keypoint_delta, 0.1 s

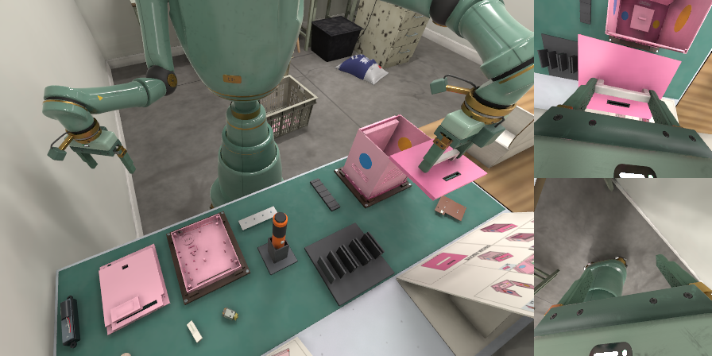R -445 546 469, 0 100 0, -99 0 15, 110. L 381 391 362, 0 100 -1, 91 0 43, 87. Camera 637, 1 79 62, 100 -1 0

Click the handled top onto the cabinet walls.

R500500500500500500500500500 L489488545489499499508499506
